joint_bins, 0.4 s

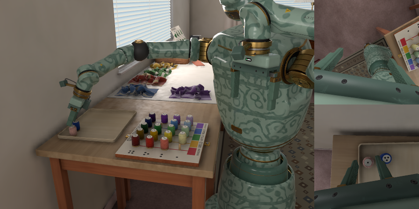R joints 110 34 -109 59 -122 75 -139, 740 -357 73, 37 -23 -90, -52 -85 0, 42. L joints 149 62 -104 123 164 -125 105, 406 271 276, 0 0 -100, 0 -100 0, 110. Torso joints 187. Base. Camera 968 746 524, -47 -81 -35, -86 51 -3

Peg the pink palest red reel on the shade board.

114 126 129 123 126 115 136 97 128 128 128 128 128 128 128 255 128 128 128 128
